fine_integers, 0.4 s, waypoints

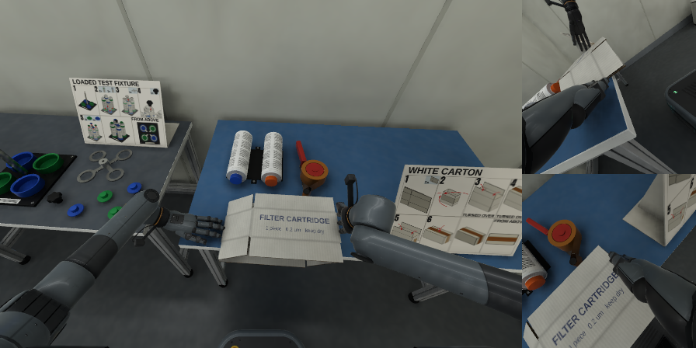R 453 -176 914, 24 71 -66, 28 -70 -65, 27, tips 58 103 74, 33 142 97, 6 151 104, -22 142 99. L 464 239 752, 1 -17 -98, -5 98 -18, 30, tips 58 -103 74, 33 -143 96, 6 -155 98, -22 -144 97. Base. Head 0 50. Camera 124 0 1523, 64 0 -77, 0 -100 0
45303,-17612,91386,-23182,-2207,-4365,2697,5762,10315,7388,3328,14243,9698,560,15082,10391,-2164,14217,9922,46372,23854,75235,-790,31260,-2758,2956,5751,-10311,7373,3335,-14300,9625,560,-15534,9767,-2188,-14427,9682,0,0,0,10,8807

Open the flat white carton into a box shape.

45611,-12160,92647,-23316,-2310,-4216,1360,5837,10321,7422,3354,14248,9690,560,13944,11408,-2027,13241,10912,46361,23158,74777,-519,31399,-2071,2916,5722,-10326,7397,3344,-14216,9709,560,-15439,9763,-2195,-14442,9708,-4,0,2,13,8806
